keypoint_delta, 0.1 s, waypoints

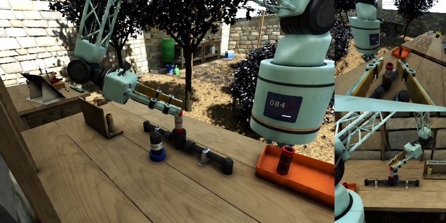R 11 234 551, 91 39 -14, -15 0 -99, 52. Camera 411, -2 42 91, 100 5 0

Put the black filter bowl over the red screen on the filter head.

R499473491492514512499514511
